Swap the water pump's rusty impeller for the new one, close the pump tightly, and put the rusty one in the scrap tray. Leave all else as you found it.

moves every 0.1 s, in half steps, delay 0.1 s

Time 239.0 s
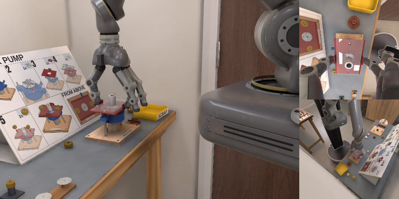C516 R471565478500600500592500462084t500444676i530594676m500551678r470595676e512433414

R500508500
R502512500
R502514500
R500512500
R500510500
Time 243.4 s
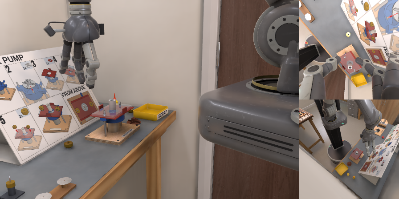C516 R452544463500600500432499573042t500462676i530620661m500528678r470624657e526425420

R476506482500406500500t500506499i500504496m500495499r500498501
R478518482500408500500t500502500i500505495m500504501r500501499
R482534483500410500500t500502500m500501500
R484548485500414500500t500503500i500503497m500504501r500503497
R486560488500418500500i500503497r500504496
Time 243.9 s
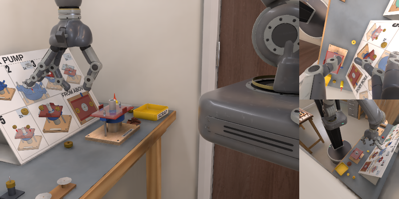C516 R447548458500600500400500501037t500466675i530619662m500526677r470621660e524428424

R486566488500418500500i500503497r500504496
R486568488500418500500i500503497r500503497
R486568488500420500500i500503497m500501500
R486568488500420502500
R487564490500424502500i500505496r500503497
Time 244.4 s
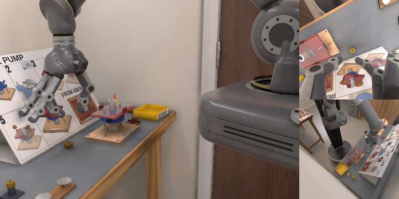C516 R442568455501600500435500424036t500469675i530616665m500529678r470620661e515438435

R489556490502432502500i500506495
R491544493502446502500r500503497
R495530493500464500500i500505496r500503497
R498516498500482500500i500505496r500503497
Ri500505496r500503497
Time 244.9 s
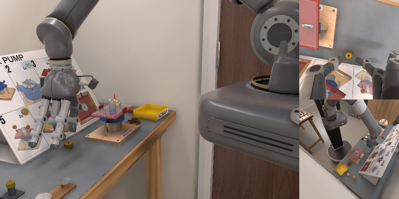C516 R440580453500600500479500402037t500469675i530619662m500529678r470618663e511444440

R500500500i500503497r500503497
Rr500504496
Ri500502498
Rr500506495
hold
